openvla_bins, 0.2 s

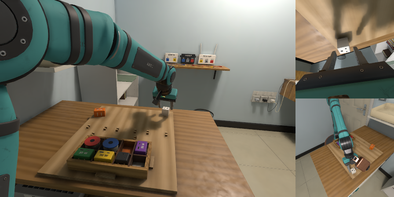R 95 40 813, 13 64 76, -95 -15 29, 53. Camera 402, 3 -93 -37

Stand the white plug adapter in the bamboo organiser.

128 130 130 128 128 128 123
